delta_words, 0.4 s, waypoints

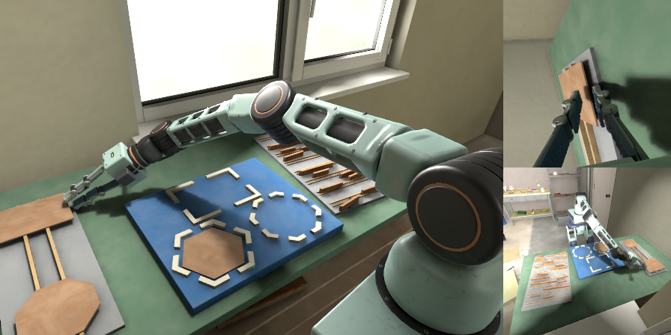R -422 578 708, -82 51 -26, 43 85 31, 22. Base. Camera 620, 2 55 83, 100 -4 0

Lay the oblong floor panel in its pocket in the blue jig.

R left 29 down 3 near 21 tipaway 0 B500500500
